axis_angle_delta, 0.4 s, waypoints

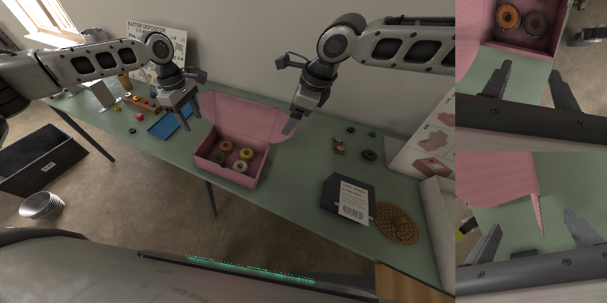R 483 -116 226, 11 9 -99, 96 -27 9, 90. L 467 182 187, -7 -23 -97, -96 27 0, 56. Base. Head 9 54. Camera 112 11 536, 58 9 -81, 15 -99 0

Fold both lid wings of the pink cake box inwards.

right position: 0.3 -2.3 -1.1; rotation: 0.98 0.22 0.04 10.2; gripper: 9.0
left position: 6.7 2.5 5.1; rotation: -0.97 0.24 -0.04 1.4; gripper: 6.6
base: 0.0 0.0 0.0
